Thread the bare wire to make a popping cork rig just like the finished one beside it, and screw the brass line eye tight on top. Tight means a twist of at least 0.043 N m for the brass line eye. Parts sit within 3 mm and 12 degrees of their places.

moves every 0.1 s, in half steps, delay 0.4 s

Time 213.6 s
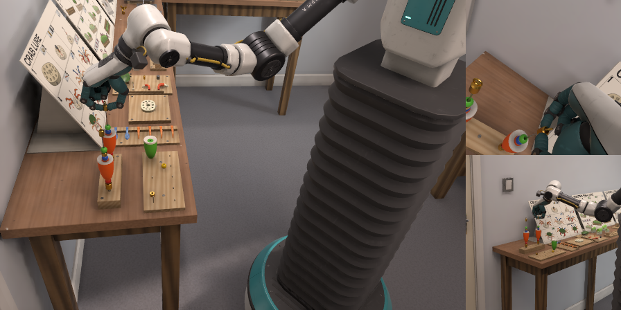C538 R441626445499600501406500466000t518535606i519556608m507544567r491540559l479540553e530602492

R502498498498414498500m500501499r499501499l500501499
R502498500500428498500
R504498500500436500500
R506498500500442500500r500502499
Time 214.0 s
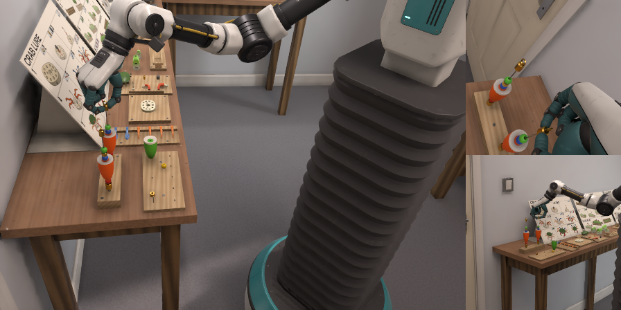C538 R441626444499600501458500409000t518535606i519556608m507544564r490541557l479541551e522592496

R506498498500464500500
hold
hold
Rt500506498i501494497
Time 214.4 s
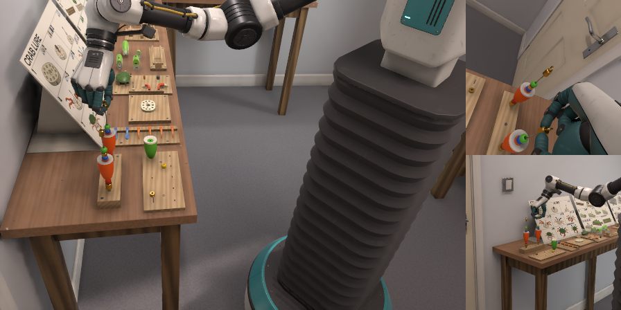C538 R441626444499600500498500400001t518535606i519556608m507545563r490542556l478542551e515580487

R504498502500502500500t500503499i500497499
R504498502502510498500t500499500i500501500
R502498504502530500500t500497500i500502500
R502498506502550500500t500495501i500504500
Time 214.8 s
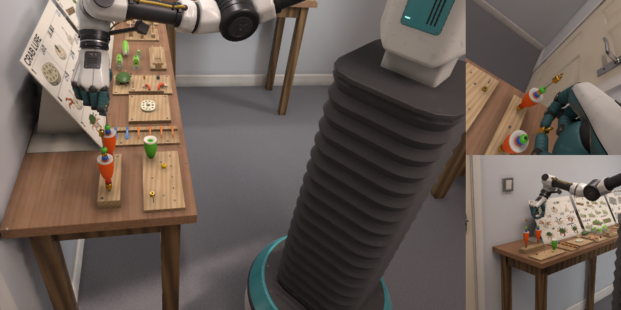C538 R441626444499600499509500400001t518535606i519556608m507545563r490543556l478542551e514577485

R504496506500562502500t500493501i499508500m500499503r500498502l500499502
R504494502498572502500t500497500m500499506r500499504l500499503
R504494500498584502500t499500500i499504500r500498507l501498506
R504496500500596500500m499500506l500499504
R504496500500604500500m499500506r500500504
